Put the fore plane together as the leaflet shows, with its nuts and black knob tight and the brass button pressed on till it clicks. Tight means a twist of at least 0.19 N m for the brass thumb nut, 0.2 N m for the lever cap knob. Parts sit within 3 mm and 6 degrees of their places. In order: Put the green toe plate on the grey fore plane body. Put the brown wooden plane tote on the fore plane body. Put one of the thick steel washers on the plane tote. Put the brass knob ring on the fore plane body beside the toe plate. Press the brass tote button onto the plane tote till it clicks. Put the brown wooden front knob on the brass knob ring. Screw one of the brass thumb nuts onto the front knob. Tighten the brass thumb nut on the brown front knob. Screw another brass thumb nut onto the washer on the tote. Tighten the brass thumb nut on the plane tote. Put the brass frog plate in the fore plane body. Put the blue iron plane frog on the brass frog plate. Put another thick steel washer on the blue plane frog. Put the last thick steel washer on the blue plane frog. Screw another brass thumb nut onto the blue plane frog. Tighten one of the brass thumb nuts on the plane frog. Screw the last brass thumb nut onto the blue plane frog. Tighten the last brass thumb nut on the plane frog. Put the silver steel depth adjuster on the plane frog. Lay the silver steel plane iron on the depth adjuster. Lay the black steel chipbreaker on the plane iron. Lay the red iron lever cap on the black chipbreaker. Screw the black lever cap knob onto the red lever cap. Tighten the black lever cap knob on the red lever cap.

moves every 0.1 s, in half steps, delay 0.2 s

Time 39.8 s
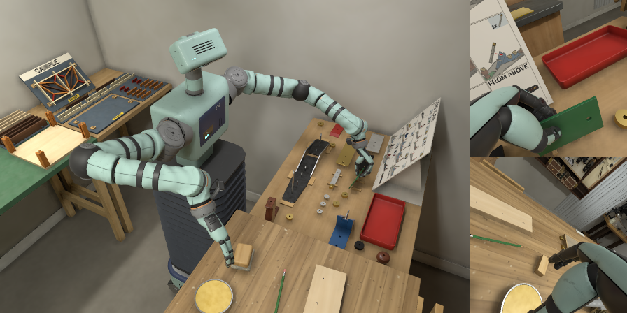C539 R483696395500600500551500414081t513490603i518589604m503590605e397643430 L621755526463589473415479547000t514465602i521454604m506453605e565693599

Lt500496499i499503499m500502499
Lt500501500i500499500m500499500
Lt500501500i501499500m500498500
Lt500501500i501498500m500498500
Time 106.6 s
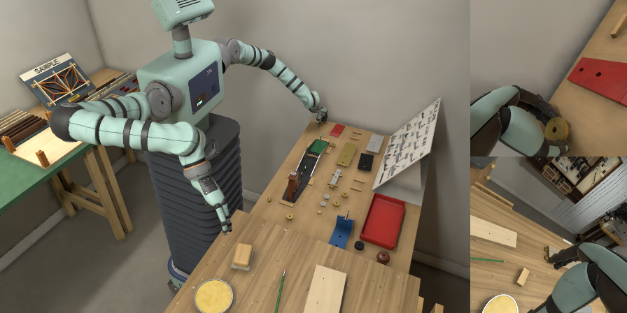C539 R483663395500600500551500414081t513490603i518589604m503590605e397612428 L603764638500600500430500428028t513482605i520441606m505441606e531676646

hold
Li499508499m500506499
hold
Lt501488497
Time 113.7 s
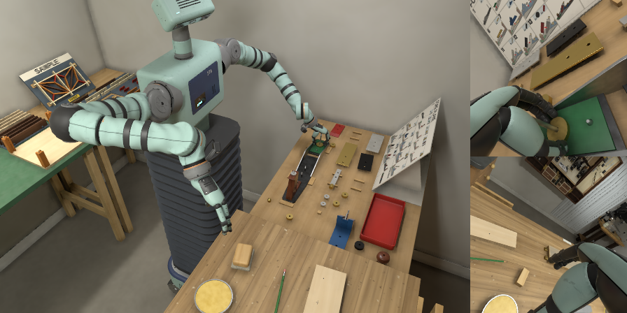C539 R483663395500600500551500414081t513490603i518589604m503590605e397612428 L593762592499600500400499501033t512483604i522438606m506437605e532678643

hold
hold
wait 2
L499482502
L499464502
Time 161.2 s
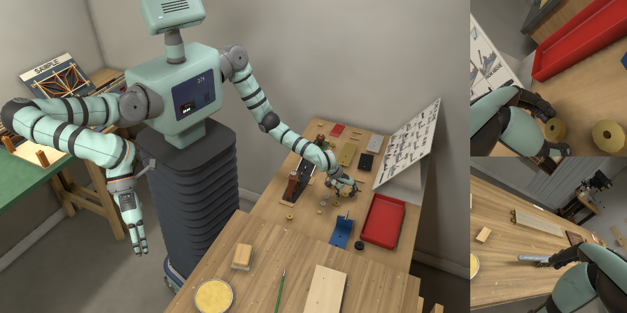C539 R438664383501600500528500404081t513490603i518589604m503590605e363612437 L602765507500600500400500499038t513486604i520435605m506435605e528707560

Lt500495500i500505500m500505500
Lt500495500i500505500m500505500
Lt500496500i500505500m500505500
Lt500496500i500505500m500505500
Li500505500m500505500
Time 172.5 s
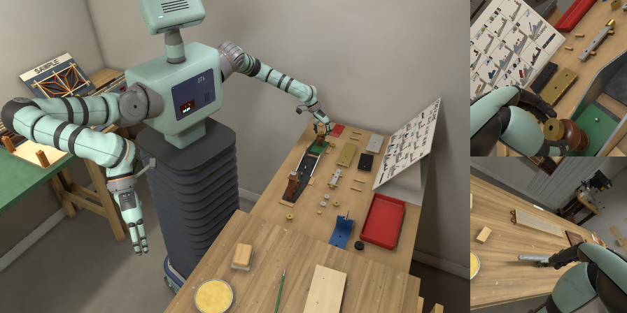C539 R438663384501600500528500404081t513490603i518589604m503590605e363612437 L593747592498600500407499537031t513483604i520439605m505439606e510686637

L502496499503396497500
L501498498502430499500t500496500i500505500m500506500
L500498500502476499500t500496500i500505500m500506500
L499498502502534499500t500501500i500503500m500501499
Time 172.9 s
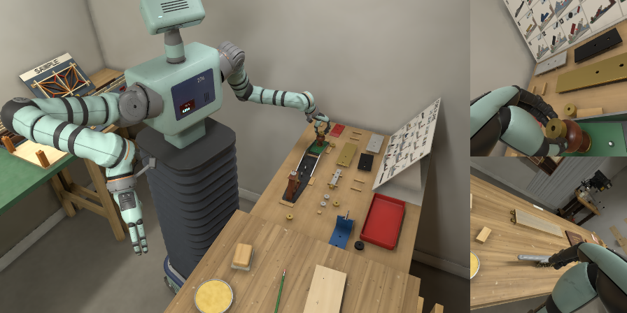C539 R438664383501600500528500404081t513490603i518589604m503590605e364612437 L593746592500600498405499468022t513479605i520444606m505444606e504705618

L499498502502582499500t500494499i500503499m500503498
L498498501500604500500t501487496i499505498m500506497
L496498501499610502500t502481494i499508497m500509496
L496498499500606500500t502483495e570382561
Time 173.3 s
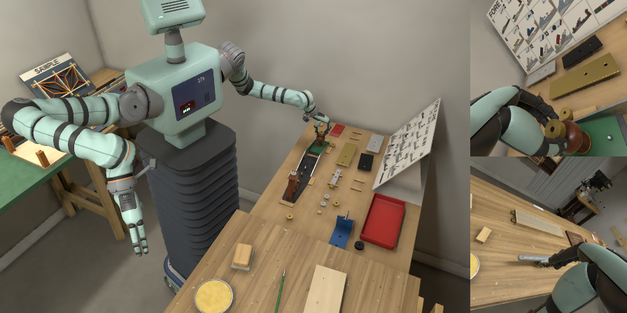C539 R438663384501600500528500404081t513490603i518589604m503590605e363612437 L593747592500600500404500528019t513477604i520444605m505445605e507692632

L499496502498600499500t502485495i499509497e564420524
L499496502499600502500
L500496500500606500500t501486496
L498494499498610499500
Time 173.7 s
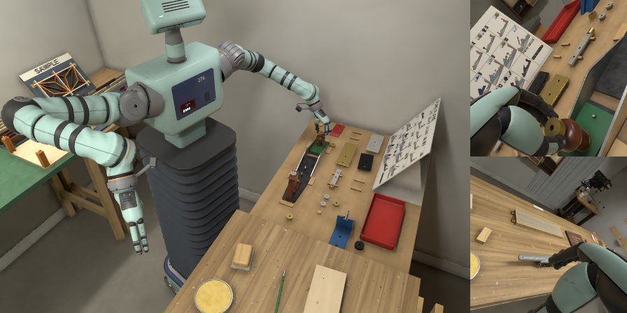C539 R438664383500600500528500404081t513490603i518589604m503590605e363612437 L593747592499600501451499587019t514476604i520444605m505445605e520676639

L498494499498610501500
L498496499498610501500
L498494499500610500500
L498494499502610499500
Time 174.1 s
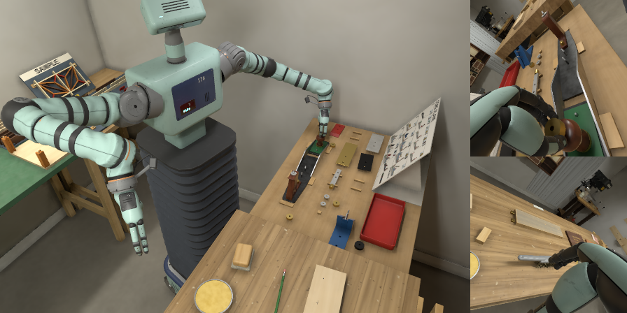C539 R438663384500600500528500404081t513490603i518589604m503590605e363612437 L593747592500600499522501598019t513476604i520444605m505446605e534679627

L498494499502610501500
L498494499502610501500
L498494501502608501500
L498494501502608499500
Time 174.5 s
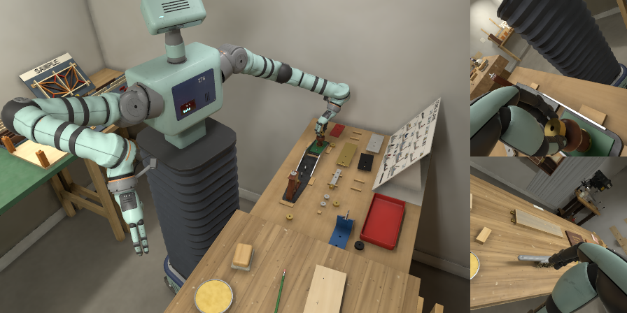C539 R438664383500600500528500404081t513490603i518589604m503590605e363612437 L593747592500600499587500549019t513477604i520445605m505446605e548679612

L498494501502608499500t500486496i499508498m500507498
L499496502502576501500t500494498i499504499m500503499
Lt500501500i500499500m500500499
Li500499500m500499500
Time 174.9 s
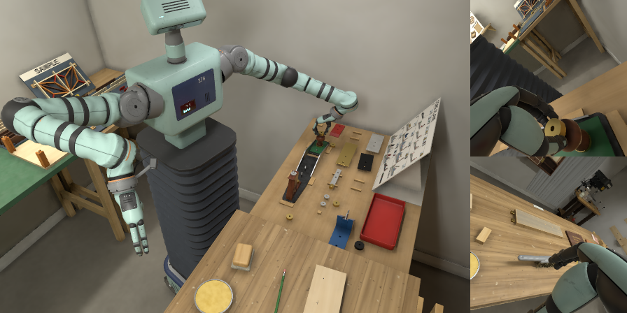C539 R438663383500600500528500404081t513490603i518589604m503590605e363612437 L593747592500600499598500479019t513477604i520444605m505445605e551679606

Lt501502500i500498500m500499500
Lt500502500i500498500m500498500
Lt500504500i500496500m500497500
Lt500503500i500497500m500497499
Li500499500
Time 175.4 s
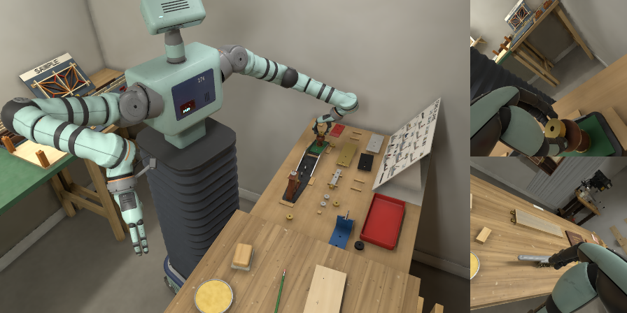C539 R438663383500600500528500404081t513490603i518589604m503590605e363612437 L593746592500600500597500477025t513480604i520442605m505443605e551679605

Lm500498500
L496496501i500500501
Li500499500
hold
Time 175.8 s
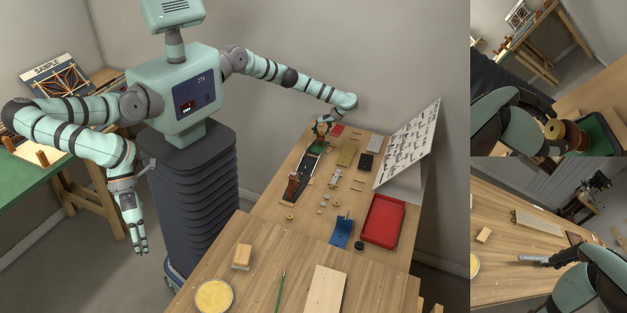C539 R438663383500600500528500404081t513490603i518589604m503590605e363612437 L593746592500600500597500477029t513482604i520440605m505440605e551679605

Lm500499500
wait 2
L500496500500498500500
L500496500500482500500
L498498501500442500500
L497498503500408500500
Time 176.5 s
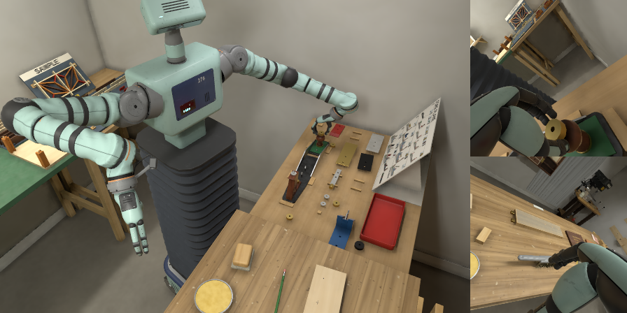C539 R438663383500600500528500404081t513490603i518589604m503590605e363612437 L593746592500600500598500480031t513482604i520439605m505439605e551679605

L499496502498396499500
L499496502498394499500t499500500
L497498503500394500500
L497498503500394500500
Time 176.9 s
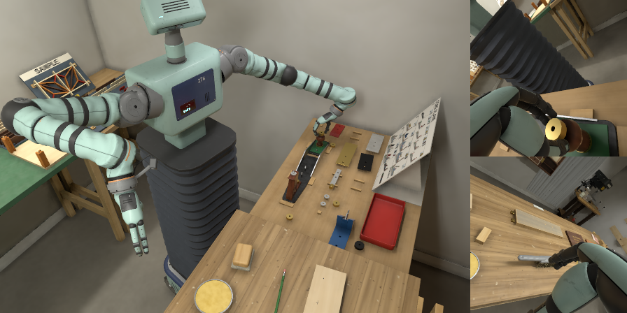C539 R438664383500600500528500404081t513490603i518589604m503590605e363612437 L593746592500600500589500546031t513482604i520439605m505439605e548678613

L498496501498392499500
L498496501498392499500
L498496501498394499500
L498496501499394498500
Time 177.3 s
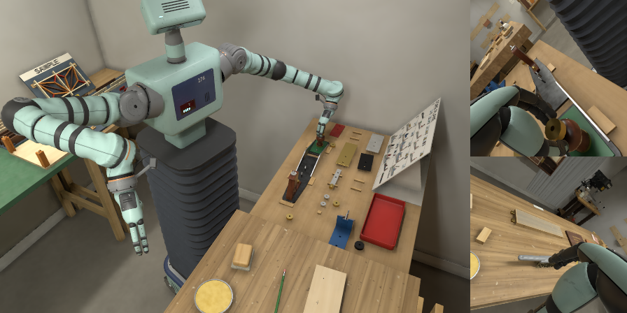C539 R438663384501600500528500404081t513490603i518589604m503590605e363612437 L593747592499600501517499599031t512482604i520439605m505439605e534678628

L498498501499392498500e433484554
L499498502501394498500e453472543
L497498497499402498500e459490528
L496496493497408497500e443544503
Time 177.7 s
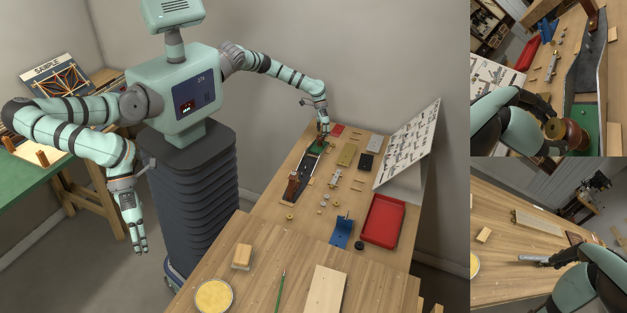C539 R438663384501600500528500404081t513490603i518589604m503590605e363612437 L593747593498600502440498580031t512482604i520439605m505439605e521673640

L497496495499402498500
L502494499501394498500t500498500i500502500m500502500
L502496501501390496500t500496500i500504500m500505500
L502496501503396497500i500504500
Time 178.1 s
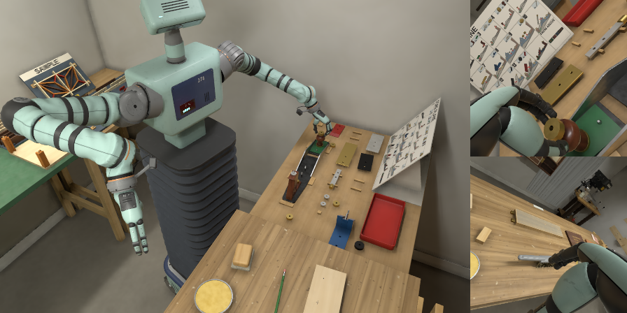C539 R438663384501600500528500404081t513490603i518589604m503590605e363612437 L593747592498600499404499528031t512482604i520439605m505439605e509689635

L500496500502432499500t500496500i500504500m500505500
Lt500496500i500504500m500505500
L500498500502534499500i500499500m501500500
L499498502502584499500t501498500i500501500m500501500
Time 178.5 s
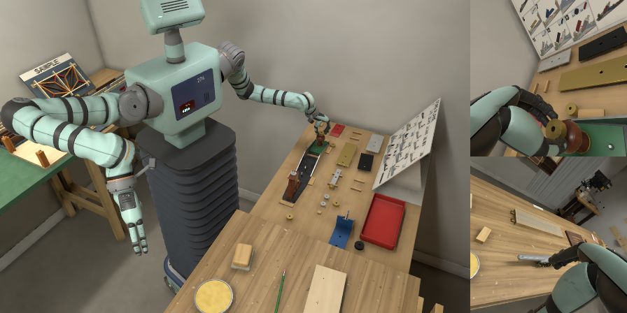C539 R438664383501600500528500404081t513490603i518589604m503590605e363612437 L593746592500600498405499467023t512478604i520443605m505443605e505703621

L499500504500606500500t501491498i499503499m500504498
L498498501499610502500t501485495i499507498m499508497e559378579
L498496499498600499500t500483495i499508498m500509497
L501498502498588499500t500484495i499509498m500510496
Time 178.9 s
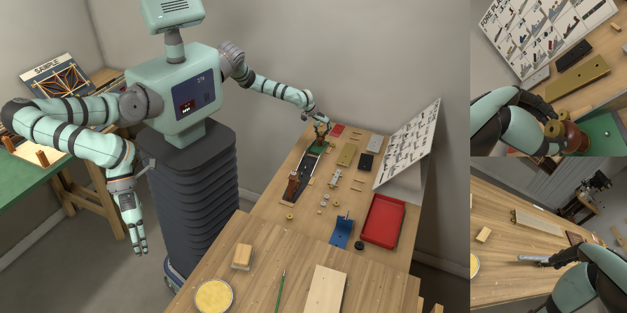C539 R438663384501600500528500404081t513490603i518589604m503590605e363612437 L593747592499600500404499528021t514477604i520444605m505444605e512682638

L505496505500586500500m500511496e557448497
L503496505500596500500
L502496501498606499500t498485495
L502496501496610499500
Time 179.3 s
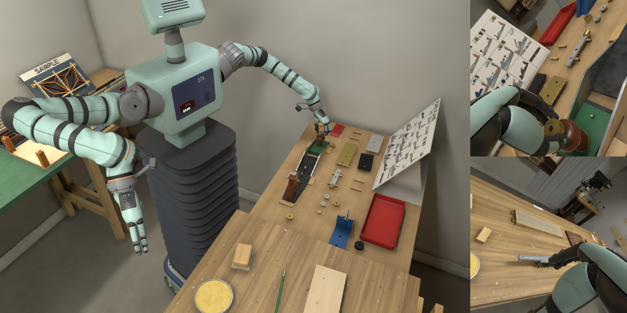C539 R438664383501600500528500404081t513490603i518589604m503590605e363612437 L593747592500600501453499588018t516475604i520445605m505444605e524672639

L504496501498610499500
L502496501500610500500
L502496499500610500500
L502494499502610501500
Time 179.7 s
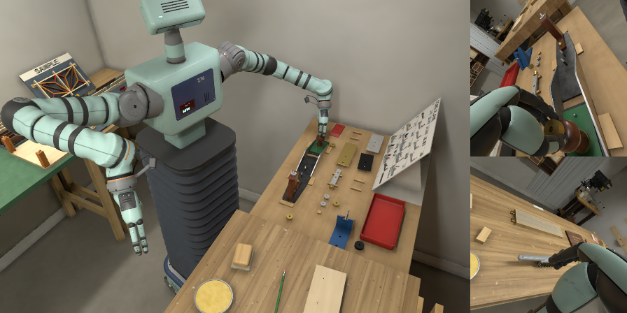C539 R438663384501600500528500404081t513490603i518589604m503590605e363612437 L593747592500600499533501594018t515476604i520445605m505444605e537677626

L501494498502610499500
L501496498501610498500
L501494498502610501500t498485495m500509496
L499494498502610501500
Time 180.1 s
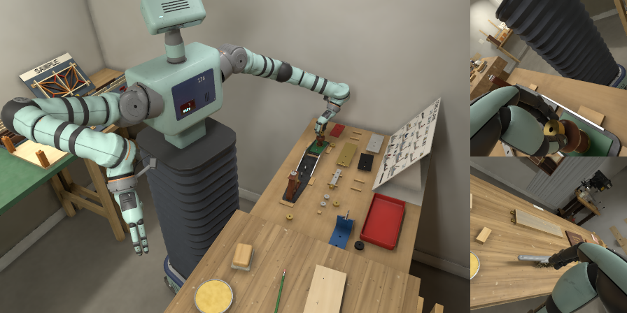C539 R438663384500600500528500404081t513490603i518589604m503590605e364612437 L593747593501600499592500539018t514476604i520446605m505444605e549678611

L499494498500594500500t498490498i499504499m500506498
L499496498500548500500t500498500i500501500m500501500
L497496497500496500500t501500500i500499500m500499500
L497496497500442500500t500501500i500498500m500499500
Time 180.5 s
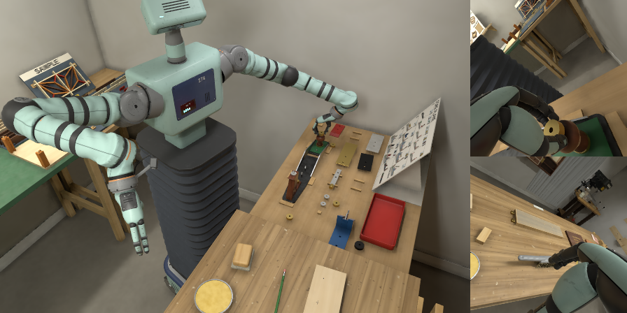C539 R438663384500600500528500404081t513490603i518589604m503590605e363612437 L593747592500600499598500478019t514477604i520446605m505444606e552678606

L498496499500406500500t500501500i500497500m500498500
L499496502500396500500t500502500i500497500m500497500
L499498502500394500500t500503500i500496500m500496500
L498498501500392500500t500503499i500497500
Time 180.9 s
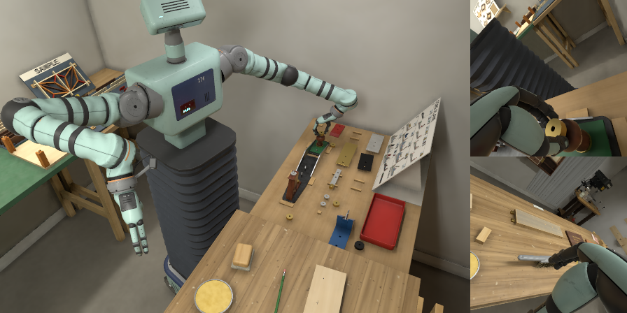C539 R438664383500600500528500404081t513490603i518589604m503590605e363612437 L593746592500600500596500528024t514479605i520443606m505443606e550677610

L497496503498392499500
L497496503498392499500t499501500
L498496501498392499500
L498496501499394498500
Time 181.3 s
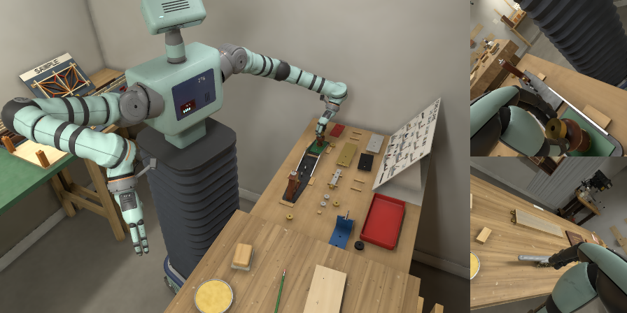C539 R438663384501600500528500404081t513490603i518589604m503590605e363612437 L593747592499600501536500593030t514482604i520439606m505439606e539677625

L498496501499394498500e434476564
L498498501499392498500
L500498500499400498500e482434543
L499496498499420498500t499501500e510428524
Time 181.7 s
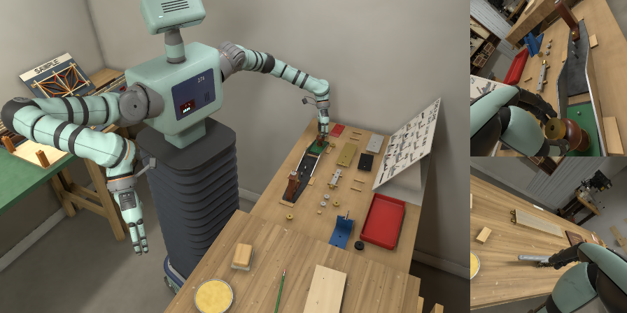C539 R438663384501600500528500404081t513490603i518589604m503590605e363612437 L593747593499600501465498594030t513482605i520439606m505439606e525671639

L493498494496436499500e490480514
L496496493496442499500e446556508
L499498498500428500500
L499496502501406498500t500499500i500502500m500502500
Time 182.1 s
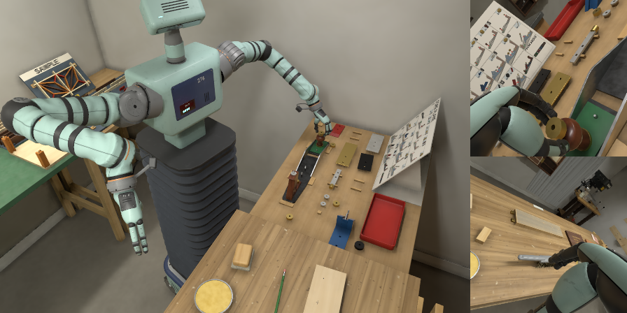C539 R438663384500600500528500404081t513490603i518589604m503590605e363612437 L593747592499600500419500558031t513482605i520439606m505439606e521668642

L501496504501394498500t500495500i500506500m500506500
L501496502502392499500
L501498498504422499500t500495500i500506500m500506500
L499498496502466501500t500495500i500500499m500506500
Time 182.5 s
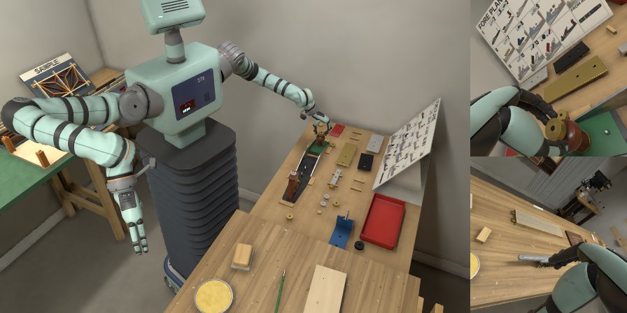C539 R438663384501600500528500404081t513490603i518589604m503590605e363612437 L593746593500600498400499491026t513480605i520442606m505442606e508695630

L501500498502522501500t501500500m500506500
L500500500502576501500t501495499i499504499m500503499
L498500501500604500500t502489497i499508499m500505497
L494500498498610501500t501484495i499509498m500506496
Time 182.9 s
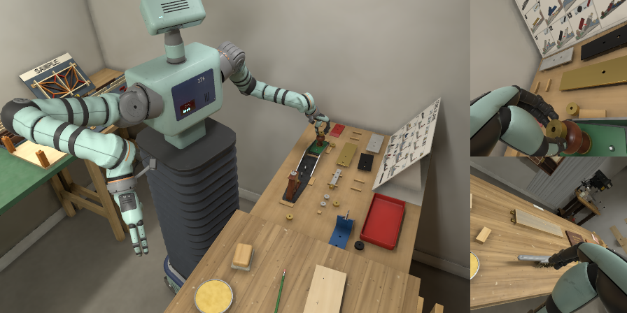C539 R438664383501600500528500404081t513490603i518589604m503590605e364612437 L593746592500600500401500483022t512479605i520444605m505446606e509692632

L496498499498592501500t501484495i499509497m500508496
L499498498498570499500t502485495i498511497m500510496
L498496499500556500500t503485495e568412494
L499496502502552501500t503484495e527480491
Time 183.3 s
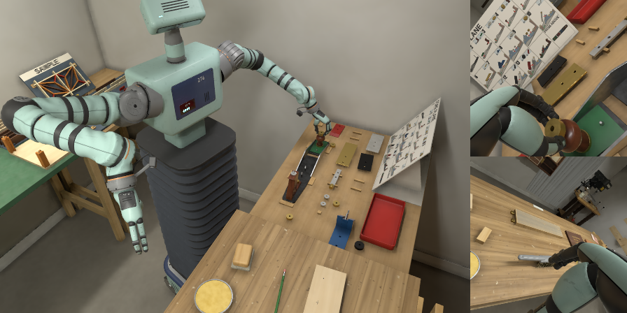C539 R438663384501600500528500404081t513490603i518589604m503590605e363612437 L593747592500600499416500554019t512476604i521445605m505445605e524665642

L499496504502568501500
L498496501500594500500
L498496501498608501500
L498496499498610501500
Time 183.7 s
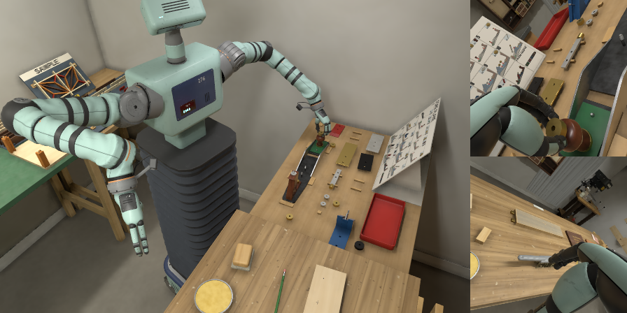C539 R438664383501600500528500404081t513490603i518589604m503590605e363612437 L593747592500600501461499592019t513477604i520445606m506446605e527670638

L498496499500610500500
L498496499500610500500
L498496499502608501500
L498496501502608499500
